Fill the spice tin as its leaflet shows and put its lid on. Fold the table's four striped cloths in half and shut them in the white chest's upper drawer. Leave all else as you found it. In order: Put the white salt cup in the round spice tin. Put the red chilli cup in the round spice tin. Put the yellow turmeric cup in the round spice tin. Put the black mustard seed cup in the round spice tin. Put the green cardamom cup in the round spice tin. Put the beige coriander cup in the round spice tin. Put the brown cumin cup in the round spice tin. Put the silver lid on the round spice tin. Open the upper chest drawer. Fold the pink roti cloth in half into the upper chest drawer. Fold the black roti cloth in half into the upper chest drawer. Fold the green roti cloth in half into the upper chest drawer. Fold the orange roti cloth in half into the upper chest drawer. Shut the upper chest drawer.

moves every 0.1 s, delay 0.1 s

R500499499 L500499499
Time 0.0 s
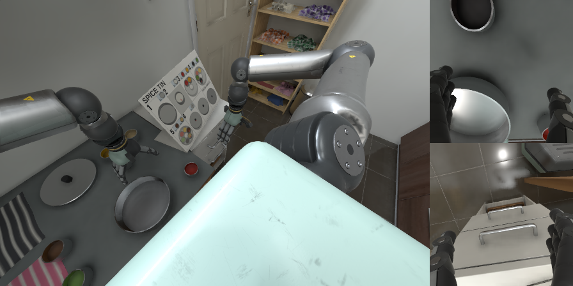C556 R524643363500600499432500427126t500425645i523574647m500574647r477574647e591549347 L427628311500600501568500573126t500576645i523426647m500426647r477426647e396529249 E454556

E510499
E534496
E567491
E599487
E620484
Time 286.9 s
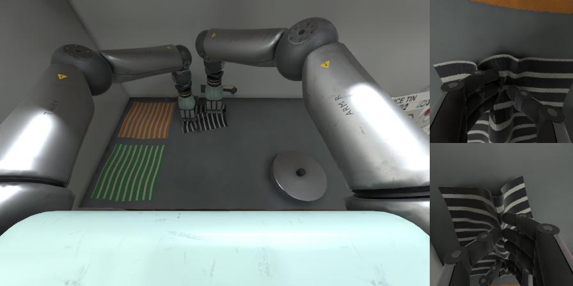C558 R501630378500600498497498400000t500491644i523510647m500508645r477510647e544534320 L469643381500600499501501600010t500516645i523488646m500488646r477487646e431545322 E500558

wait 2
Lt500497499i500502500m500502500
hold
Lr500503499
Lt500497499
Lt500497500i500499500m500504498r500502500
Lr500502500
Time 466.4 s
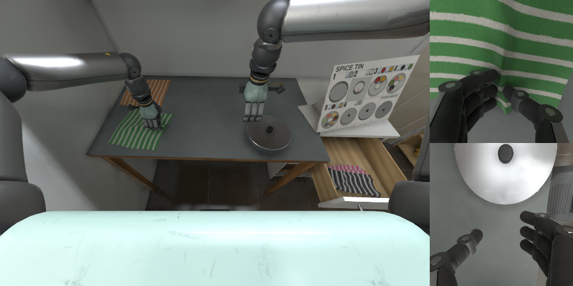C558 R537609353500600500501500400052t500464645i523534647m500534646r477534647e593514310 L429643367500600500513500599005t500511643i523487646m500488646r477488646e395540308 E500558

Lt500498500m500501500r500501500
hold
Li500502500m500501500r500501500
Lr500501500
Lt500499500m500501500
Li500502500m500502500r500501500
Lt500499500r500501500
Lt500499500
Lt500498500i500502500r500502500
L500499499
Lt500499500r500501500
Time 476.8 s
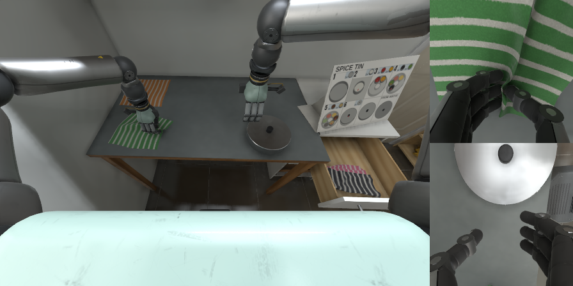C558 R537609353500600500501500400052t500464645i523534647m500534646r477534647e593514310 L427643359500600496513504599004t500515645i523493646m500493646r477494646e391540305 E500558

L500500495
L500500496e503498502
L500500496
hold
hold
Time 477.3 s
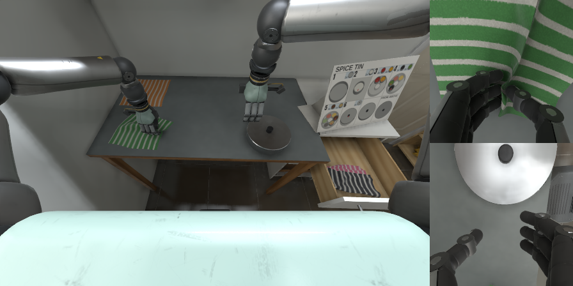C558 R537609353500600500501500400052t500464645i523534647m500534646r477534647e593514310 L427643358500600496513504599005t500515645i523493646m500493646r477494647e390539304 E500558

hold
Lt500496500i500497501m500503499r500498500
hold
hold
Lt500495499i500499500m500502499r500498500
L500501498t500494499r500498500
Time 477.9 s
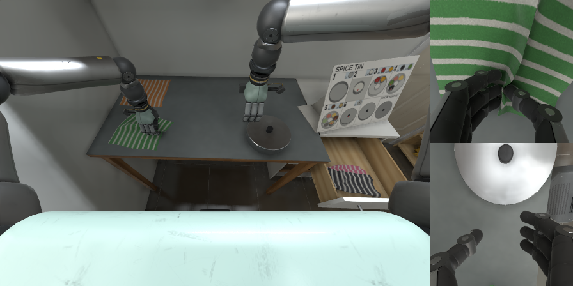C558 R537609353500600500501500400052t500464645i523534647m500534646r477534647e593514310 L427643358500600496513504599003t500513645i523491647m500493646r477492647e390539304 E500558

hold
Lt500494498
Lt500494498
Lt500494498
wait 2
L500500498m500505497
L501499498
L502497499
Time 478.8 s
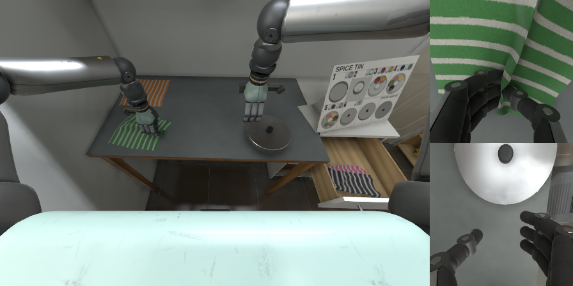C558 R537609353500600500501500400052t500464645i523534647m500534646r477534647e593514310 L427643358500600496513504599002t500511645i523491647m500492646r477491647e390539304 E500558

L504496500501500500500
L506495500
L508496500501500500500
L511497500
L512498500501499501500
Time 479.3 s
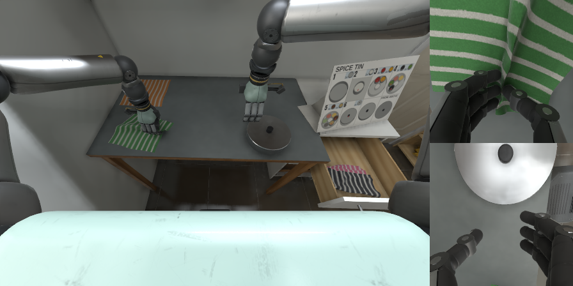C558 R537609353500600500501500400052t500464645i523534647m500534646r477534647e593514310 L430641358501600497513503599000t500510645i523491647m500492645r477491647e391538305 E500558

L512499500
L512499500500499500500
L512498500
L513498500
L513499500501499500500
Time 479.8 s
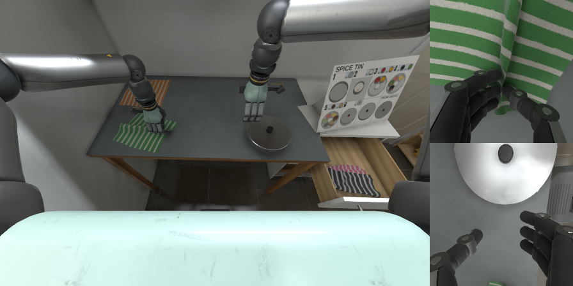C558 R537609353500600500501500400052t500464645i523534647m500534646r477534647e593514310 L437641359500600497511503599000t500510645i523491647m500492645r477491647e395538308 E500558

L512499500
L512499500500499500500
L511499500
L508499500
L505498500
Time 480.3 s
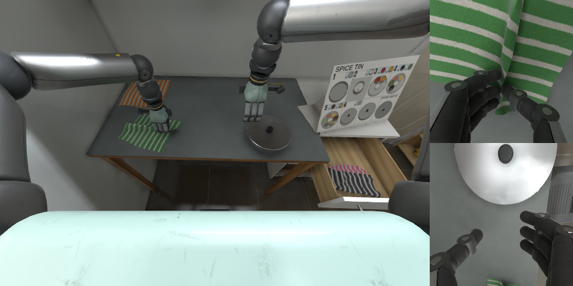C558 R537609353500600500501500400052t500464645i523534647m500534646r477534647e593514310 L443641359500600498510502599000t500510645i523491647m500492645r477491647e398539310 E500558

hold
L501499499
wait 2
L501499499
L504499499500499500500
L510499501500498500500
L515499502501498500500
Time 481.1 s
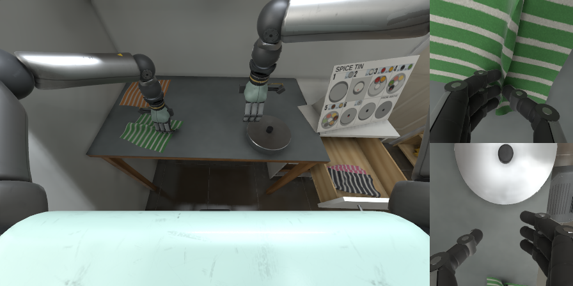C558 R537609353500600500501500400052t500464645i523534647m500534646r477534647e593514310 L445641360500600498508502600000t500510645i523491647m500492645r477491647e400539311 E500558

L519499503501498500500
L521499503500497500500
L522499503500497500500
L522500503500497500500
L521499504500497500500e521500509
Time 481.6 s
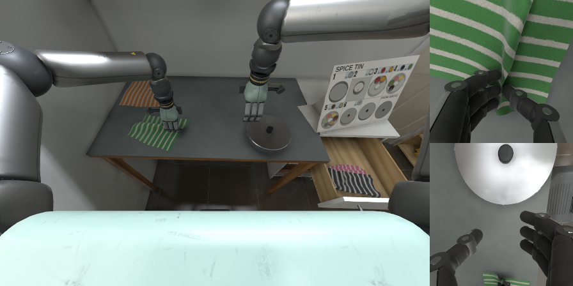C558 R537609353500600500501500400052t500464645i523534647m500534646r477534647e593514310 L456641362500600498503502600000t500510645i523491647m500492645r477491647e408540315 E500558

L521499504500497500500
L522499503
L522499502500498500500
L521499501501498500500
L521499500
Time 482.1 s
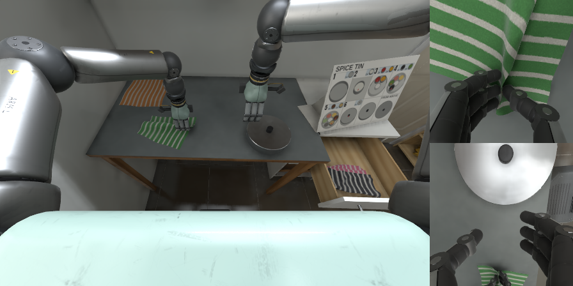C558 R537609353500600500501500400052t500464645i523534647m500534646r477534647e593514310 L468641364500600498499502600000t500510645i523491647m500492645r477491647e417541319 E500558

L521500499500499500500
L522500499
L522500499500499500500
L521499499
L521499499500499500500
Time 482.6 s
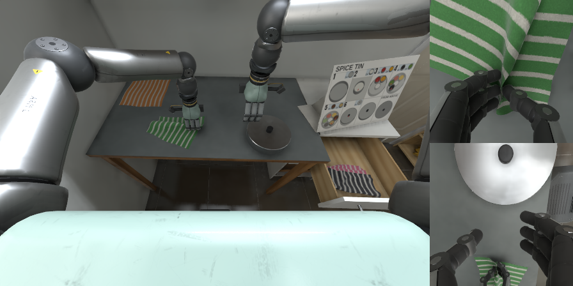C558 R537609353500600500501500400052t500464645i523534647m500534646r477534647e593514310 L478641364500600498497502600000t500510645i523491647m500492645r477491647e427542321 E500558

L522499499
L522500499
L521500499501499500500
L519500499
L517499499500499500500
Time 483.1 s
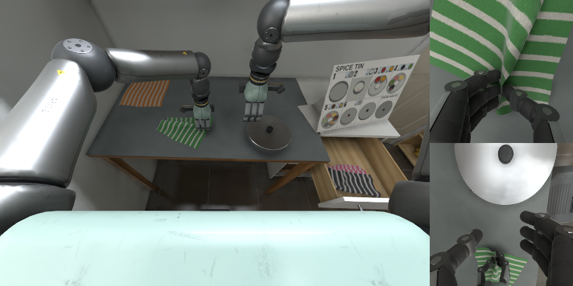C558 R536609353500600500501500400052t500464645i523534647m500534646r477534647e593514310 L490641364500600498496502600000t500510645i523491647m500492645r477491647e436543323 E500558

L511499499
L505499499
hold
hold
hold
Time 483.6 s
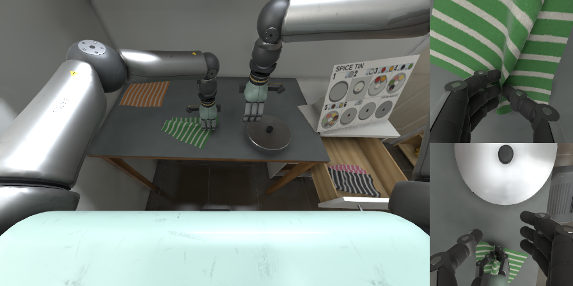C558 R537609353500600500501500400052t500464645i523534647m500534646r477534647e593514310 L494641364500600498495502600000t500510645i523491647m500492645r477491647e440544323 E500558

hold
hold
L498500499
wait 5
L499500499
L499502499499500500500
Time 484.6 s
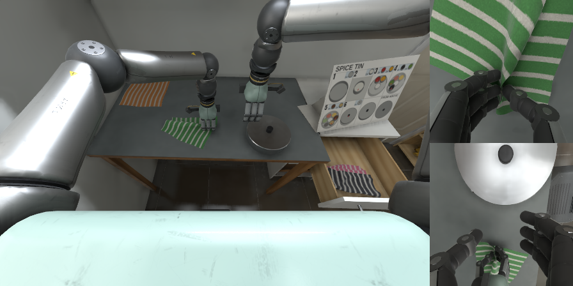C558 R537609353500600500501500400052t500464645i523534647m500534646r477534647e593514310 L494642364500600498495502600000t500510645i523491647m500492645r477491647e439544323 E500558

L500503499
L500502499499500500500
L499501499
hold
hold
Lt500505500i500497500m500495501r500497500
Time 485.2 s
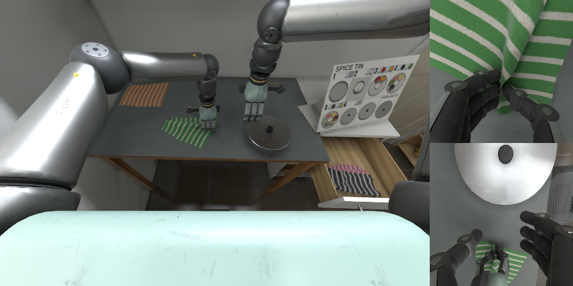C558 R536609353500600500501500400052t500464645i523534647m500534646r477534647e593514310 L494643364500600497495503600000t500510645i523491647m500492645r477491647e440545323 E500558

Lt500509500i500493500m500490501r500493500
Lt500514500i500490500m500485502r500490500
Lt500519500i500489500m500487501r500488500
Lt500522500i500488500m500489500r500488500
Lt500523499i500488500m500490500r500488500
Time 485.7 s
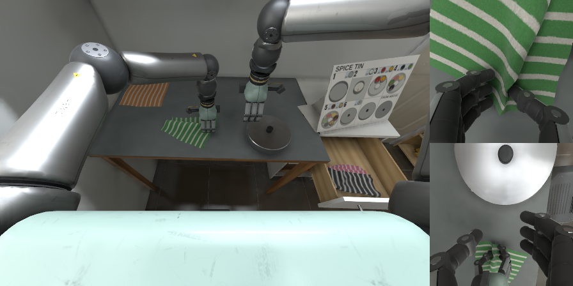C558 R537609353500600500501500400052t500464645i523534647m500534646r477534647e593514310 L494643364500600497495503600035t500528644i523477647m500476647r477477647e440545323 E500558

Lt500523498i500488500m500489500r500488500
Lt500523498i500488500m500489500r500488500
Lt500521498i500488500m500488500r500488500
Lt500508501i500488500m500488500r500488500
Lt500501502i500488500m500488500r500488500
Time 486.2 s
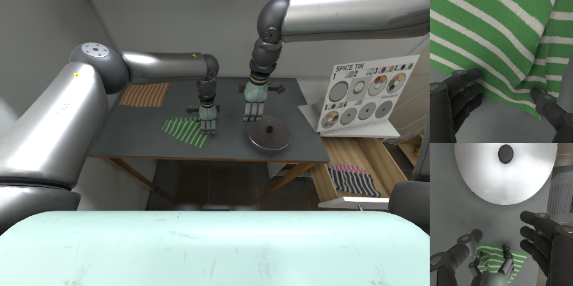C558 R536609353500600500501500400052t500464645i523534647m500534646r477534647e593514310 L494643364500600497495503600075t500553643i523461647m500461647r477461647e440545323 E500558

Lt500500503i500488500m500488500r500488500
Lt500502502i500489500m500490500r500489500
hold
hold
Lt500503500
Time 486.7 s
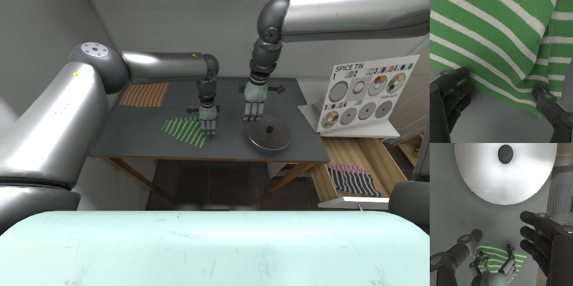C558 R537609353500600500501500400052t500464645i523534647m500534646r477534647e593514310 L494643364500600497495503600088t500553645i523447647m500448647r477447647e440545323 E500558

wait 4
Lt500504500
Lt500504499
hold
hold
hold
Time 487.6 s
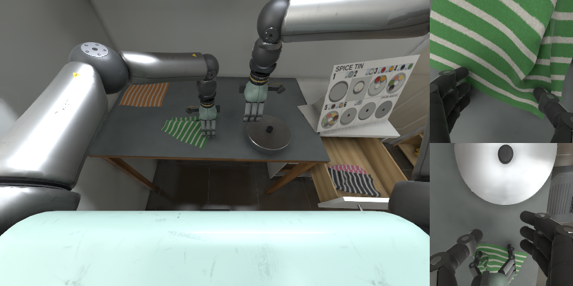C558 R536609353500600500501500400052t500464645i523534647m500534646r477534647e593514310 L494643364500600497495503600090t500555645i523447647m500448647r477447647e440545323 E500558

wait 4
Lt500501500
hold
L500500499501500500500
hold
hold
Lt500500501
hold
hold
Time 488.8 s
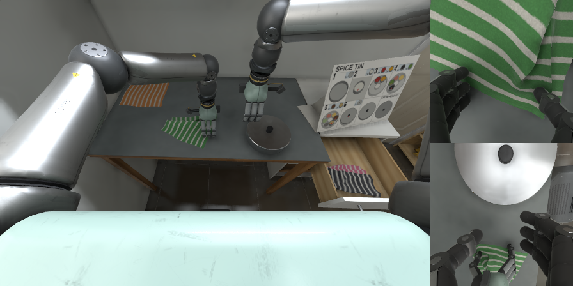C558 R537609353500600500501500400052t500464645i523534647m500534646r477534647e593514310 L494643364500600498495502600090t500555645i523447647m500448647r477447647e440545323 E500558

hold
hold
hold
hold
Lt500499500
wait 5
Lt500499500
Lt500499499
hold
hold
L499498499t500496500i500502499m500502499r500503499
L499496499t500493501i500506500m500506500r500506500
L498491499t500490501i500509500m500509500r500509500
L498486498t500490500i500511500m500511500r500510500e500489499
R498500499 L497483498t500492500i500512500m500511500r500512500e499485499
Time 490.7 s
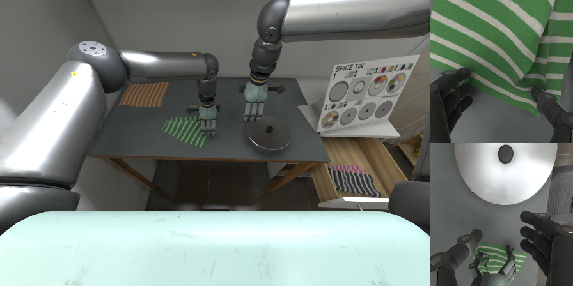C558 R536608353500600500501500400052t500464645i523534647m500534646r477534647e593514309 L493640364500600498495502600077t500548645i523453647m500454647r477454647e439542323 E500558

R496501499 L495483497t500494500i500510500m500510500r500510500e497482498
R488505500499500500500 L490486493t500495500i500505500m500505500r500505500e491486498
R479509500 L483491489i500504500m500504500r500504500e482491497
R472511502499500500500 L479493487499501500500t500496500
R470513502499500500500 L477494485t500495500
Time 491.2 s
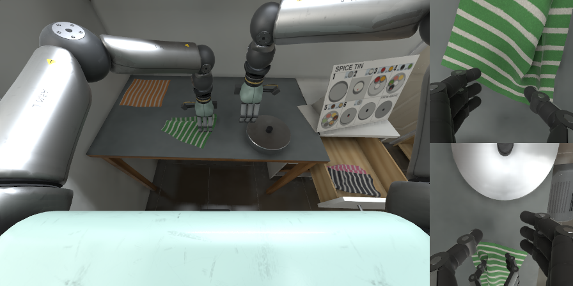C558 R529612354500600499501499400052t500464645i523534647m500534646r477534647e586516313 L487633360500600497496503600058t500540645i523465647m500465647r477465647e432535321 E500558

R470514502499500500500 L477494484498501500500t500492499i500504499m500504499r500504499
R470514501499500500500 L477494485t500499500i500501500m500500499r500501500
R469514501498500500500 L477494484499501500500t500499500m500499500
R469514502e467510509 L477494484499501500500i500499500r500499500e478491492
R469514502499500500500e467510507 L477494484498501500500i500499500r500499500e481486491
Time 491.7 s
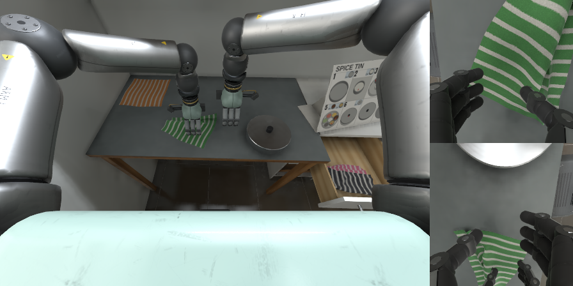C558 R514619355500600495501495400052t500464645i523534647m500534646r477534647e570522319 L476631353500600496498504600053t500536645i523466647m500466646r477466647e418531317 E500558

R471514502499500501500 L477494484e481489491
R473513501499500501500 L479495485499501500500e482496492
R476510501499500500500 L482496487499501500500e484498493
R484507501 L488497491499500500500
R492503500 L494498495
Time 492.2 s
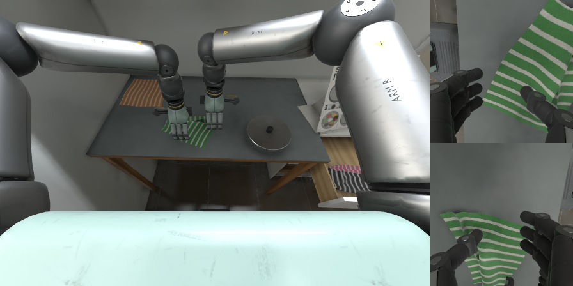C558 R499627356500600493501493400052t500464645i523534647m500534646r477534647e556528321 L465629346500600494499506600053t500536645i523466646m500465647r477466646e408528313 E500558

hold
hold
hold
hold
hold
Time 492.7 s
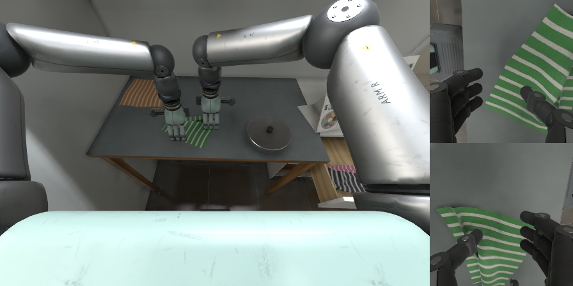C558 R498628356500600493501493400052t500464645i523534647m500534646r477534647e555528321 L464629345500600493499507600053t500536645i523466646m500465647r477466646e407528312 E500558

hold
hold
L502499499
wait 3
B503503500
B512512501
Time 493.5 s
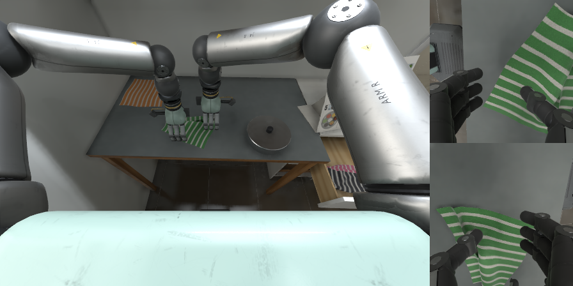C558 R498627356500600493501493400052t500464645i523534647m500534646r477534647e555528321 L464629345500600493499507600053t500536645i523466646m500465647r477466646e407528313 E500558

R500500500 B524522502
B531529502
B530529503
B522521502
B510509501
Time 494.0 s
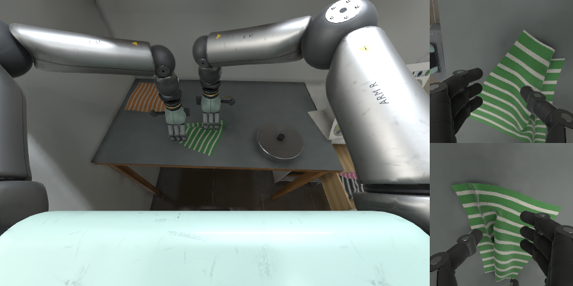C558 R498628356501600492501492400052t500464645i523534647m500534646r477534647e555528320 L465630345501600492499508600053t500536645i523466646m500465647r477466646e408528312 E500558

hold
hold
hold
hold
hold
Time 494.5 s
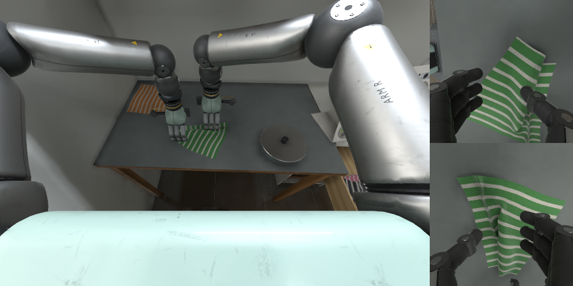C558 R498627357500600493501493400052t500464645i523534647m500534646r477534647e554528322 L464628345500600493499507600053t500536645i523466646m500465647r477466646e407528314 E500558

hold
hold
hold
hold
R500500499t500498500i500502500m500502500r500502500 L501500499
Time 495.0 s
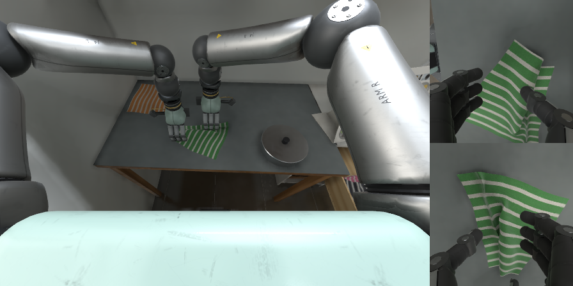C558 R498627357500600493501493400052t500464645i523534647m500534646r477534647e555528321 L464629345500600493499507600053t500536645i523466646m500465647r477466646e407528313 E500558

R500501498t500495500i500505500m500505500r500505500 L500501498
R500503497499500500500t500491500i500508500m500509500r500509500 L501502495
R501504496t500489500i500511500m500511500r500511500 L501503493499500500500
R501504495498500500500t500488500i500512500m500512500r500512500 L502504493
R500504495t500487500i500512500m500512500r500512500 L502505493
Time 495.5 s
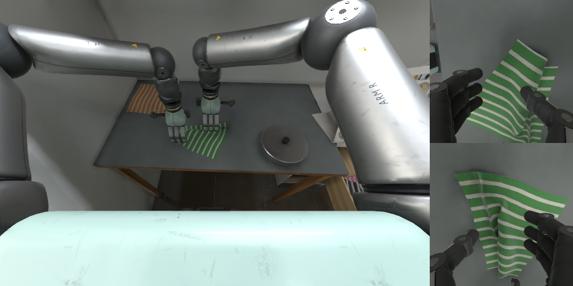C558 R498629355500600491501491400073t500454645i523545647m500545647r477545647e555529321 L465630343500600492499508600053t500536645i523466646m500465647r477466646e407529313 E500558

R500505495498500500500t500487500i500512500m500512500r500512500 L501505493
R500505495t500487500i500512500m500512500r500512500 L501504493499501500500
R500505496499500500500 L501504492
R500505495499500500500t500494500 L502505492
R500505495498500500500 L501504493
